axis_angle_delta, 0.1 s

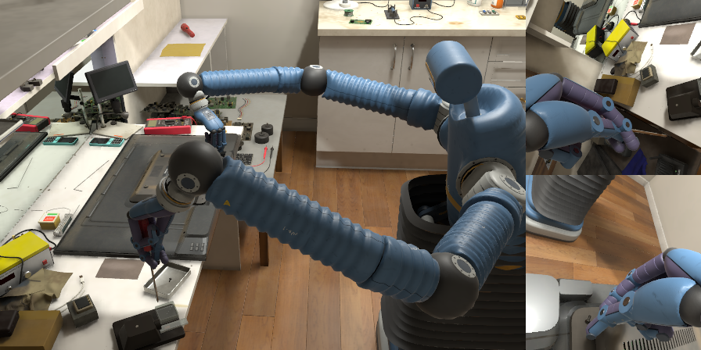R 894 -158 80, 7 -5 -100, -79 61 -8, 3, tips 16 28 144, 15 58 142, 6 34 81, -9 31 70. L 819 701 318, 5 16 -99, -90 43 2, 0, tips 16 -53 142, 24 -36 139, 5 -46 143, -9 -36 58. Camera 533 1428 952, 10 -85 -52, -99 -10 -3

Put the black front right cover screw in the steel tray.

right position: 0.1 -0.1 -0.8; rotation: -0.40 0.34 -0.85 0.1; gripper: 0.0; thumb: -0.1 0.3 -0.1; index: 0.0 -0.4 -0.1; middle: 0.0 0.0 -0.1; ring: 0.0 0.0 -0.1
left position: 0.0 0.0 0.0; thumb: 0.1 -2.2 -0.8; index: -0.6 0.9 -0.5; middle: 0.0 2.1 -1.2; ring: 0.0 0.0 0.1
